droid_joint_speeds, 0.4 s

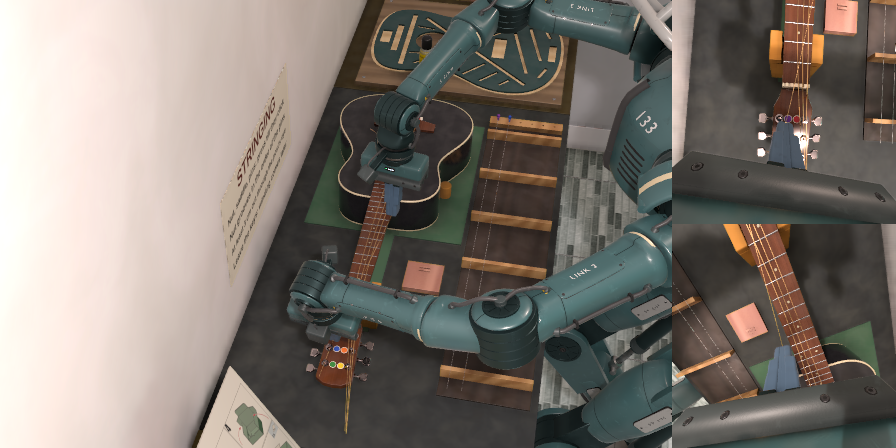R joints 96 11 -110 76 -79 72 162, 512 -19 832, 1 3 -100, 98 -18 1, 0. L joints 81 44 -96 65 112 -72 -84, 557 263 796, -3 -38 -93, -99 16 -3, 0. Torso joints 321. Base. Camera 284 1338 2086, 17 -71 -69, -98 -22 -2

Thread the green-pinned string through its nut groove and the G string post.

[0.00, -0.01, 0.00, -0.01, 0.00, 0.00, 0.00, 1.00, -0.01, 0.00, 0.00, -0.01, 0.00, 0.00, -0.01, 1.00, 0.000, 0.000, 0.000, 0.000]
